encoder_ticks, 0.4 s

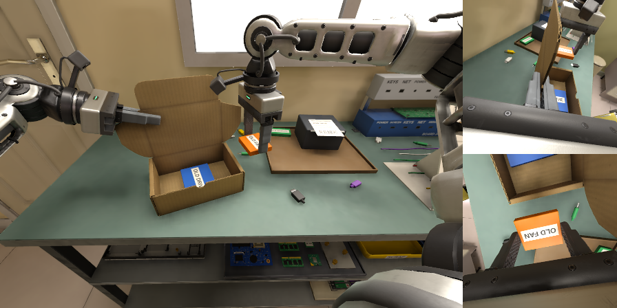R joints 123 57 -113 107 -72 91 -36, 412 -268 901, 0 -1 -100, 99 -13 0, 67. L joints 74 17 -56 67 -59 68 -59, 526 -66 953, -12 -93 -35, -99 13 0, 2. Torso joints 255. Base. Head -28 38. Camera 116 -41 1141, 69 -38 -61, -48 -88 0
3453,2699,766,3269,1232,3086,1639,67,2891,2241,1410,2809,1375,2825,1382,2,255,0,0,2048,1724,2478

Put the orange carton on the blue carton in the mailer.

3420,2513,781,3198,1277,3020,1737,65,2892,2239,1410,2806,1377,2827,1383,0,253,0,0,2048,1726,2478
